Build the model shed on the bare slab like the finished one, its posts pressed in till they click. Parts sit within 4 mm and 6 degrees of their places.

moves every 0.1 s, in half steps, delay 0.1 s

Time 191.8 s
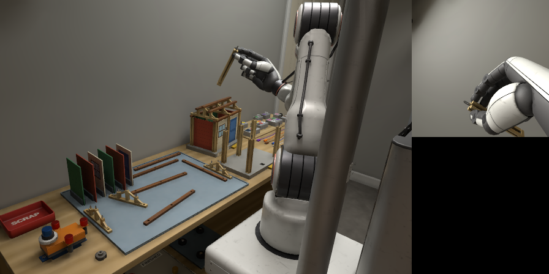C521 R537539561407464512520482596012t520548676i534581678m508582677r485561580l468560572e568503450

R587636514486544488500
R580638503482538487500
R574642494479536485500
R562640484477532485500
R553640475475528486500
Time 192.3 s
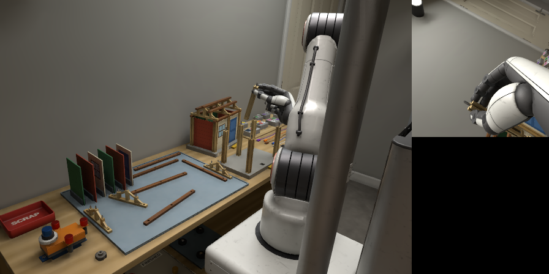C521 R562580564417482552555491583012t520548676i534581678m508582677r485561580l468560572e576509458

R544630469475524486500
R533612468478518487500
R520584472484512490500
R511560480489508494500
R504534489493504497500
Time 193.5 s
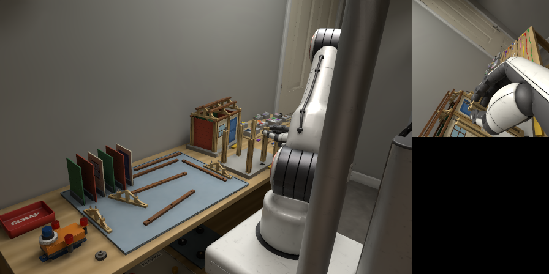C521 R571610558426500567567500574012t520548676i534581678m508582677r485561580l468560572e583516464

R497500496
R495500497
hold
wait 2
R499502496498500500500
R499504496496500501500
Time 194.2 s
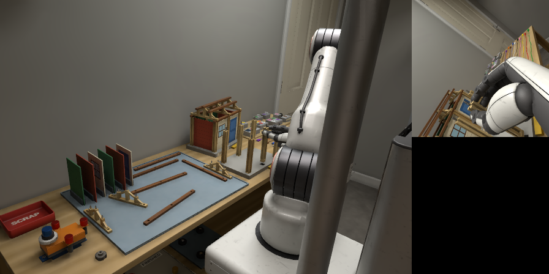C521 R571611557426500567567501574012t520548676i534581678m508582677r485561580l468560572e583516464

R499506496
R499506496498500502500t505526491i497486495r500501499
R500504498
R500502498
hold
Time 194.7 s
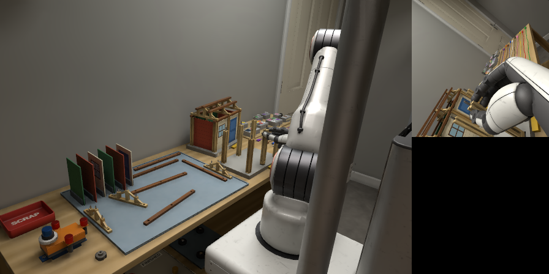C521 R571612557426500567567502574012t521548676i533581678m508582677r486561579l468560572e583517465

hold
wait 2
R498500498502500500500
R498500498504500499500
hold
R500498500
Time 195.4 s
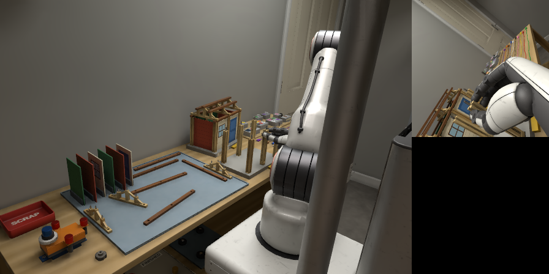C521 R571612557426499567567501574012t521548676i533581678m508582677r486561579l468560572e584518466

hold
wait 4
R500500500
R500506500
R500510498t503526491i498485495
R500510498
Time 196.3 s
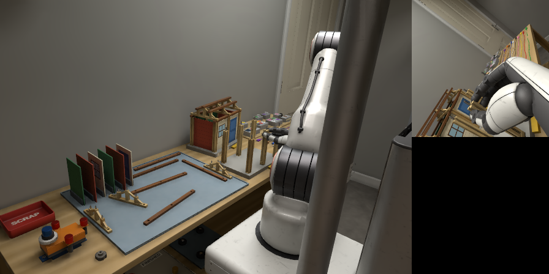C521 R571613557426499567567501574012t521548676i533581678m508582677r486561579l468560572e584519467

R498510498
R498510498m500490495
R498508498
R500504498
hold
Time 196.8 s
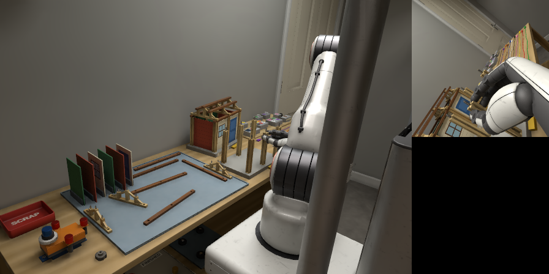C521 R571616557426499567567501574012t522548676i534581678m509582677r486561579l468560572e585521468

R500498498
hold
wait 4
Rt501516495i498491497m500494498
Rt500503500i500498500m500499500
Rt500499500i500501500m500501500
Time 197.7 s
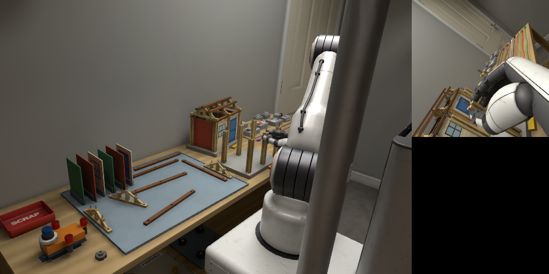C521 R571616557426499567567501574014t521547677i534582679m509582678r486561579l468560572e585520468

Rt500499500i500501500m500501500
Rt500499499i500502499m500502499
Rt500498499i500503499m500503499
Rt500494500i500509500m500506500r500498503l501498503
Rt500495500i499508500m500506501r500499505l500498504
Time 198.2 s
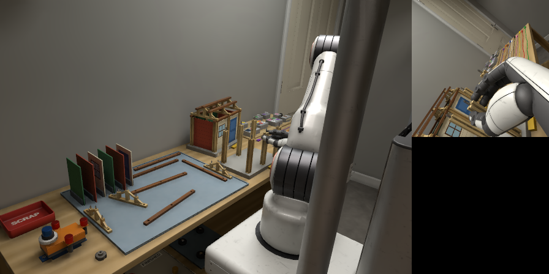C521 R571616557426499567567501574026t521542676i535589678m509588677r486560581l469558574e585520468

Rt500498500i499504500r500496506l501497508
Rt500501500r500498508l501499505
Rr500500506l500500504
R499498496r500501505l501500502
R505494493r500500503l501500502
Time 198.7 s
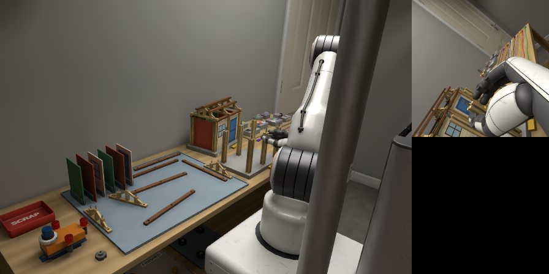C521 R571616557426499567567501574028t521542676i534591678m509591678r486558591l469557581e585520468

R512488488l501500502
R518482483500498498500r500499502l500500502
R519472479501494492500l500499502
R517464479503488483500
R509460482503480471500l501499501
